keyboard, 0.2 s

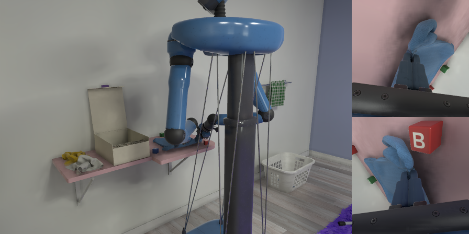R 141 513 1665, -41 74 53, 30 66 -69, 4. L -3 514 1555, -40 74 53, -58 -66 48, 4. Base. Camera 556, 0 21 98, 100 1 0

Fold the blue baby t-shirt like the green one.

R> d3 f3 s4 L> d3 f2 s3 x1
